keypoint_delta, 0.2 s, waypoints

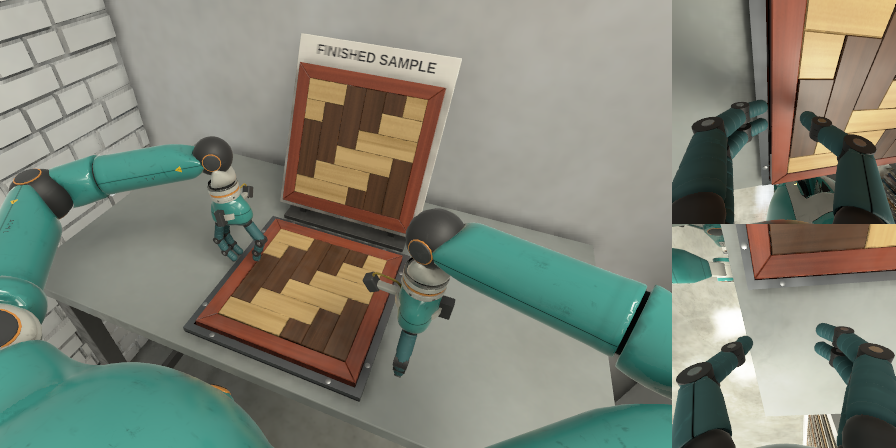R 131 558 343, 0 100 0, 38 0 93, 70, tips 0 -44 145, 12 43 146, -12 43 147. L -179 632 606, 16 98 -13, 91 -20 -35, 36, tips 0 27 145, 12 -26 147, -12 -26 147. Base. Camera 680, 2 66 75, 100 -3 0

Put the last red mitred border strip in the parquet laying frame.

R500500500498500496502500504t500500500i500500500m500501500 L499495501505499498497501501t500500500i500500500m500500500 B500500500
